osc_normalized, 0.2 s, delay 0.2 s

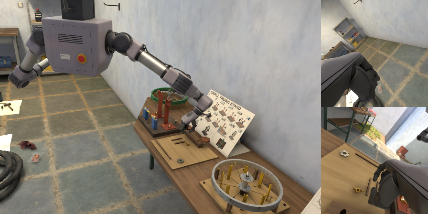R 176 -578 89, 0 1 -100, -48 88 0, 7, tips 16 30 108, 22 62 109, 5 44 75, -11 40 66, -27 38 60. L 440 419 282, 0 0 -100, -93 -37 0, 0, tips 21 -44 81, 20 -47 125, 5 -44 74, -11 -40 66, -27 -38 60. Base. Camera -1147 -645 871, 89 16 -42, 21 -98 6

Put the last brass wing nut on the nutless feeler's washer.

[-0.003, 0.004, -0.086, 0.000, 0.000, 0.000, 0.85, 0.000, 0.000, 0.000, 0.000, 0.000, 0.000, 0.000, 0.000, 0.000, 0.000, 0.000, 0.000, 0.000, 0.000, 0.000, 0.000, 0.000, 0.000, 0.000, 0.000, 0.000, 1.00, 0.000, 0.000, 0.000, 0.000, 0.000, 0.000, 0.000, 0.000, 0.000, 0.000, 0.000, 0.000, 0.000, 0.000, 0.000, 0.000, 0.000, 0.000]
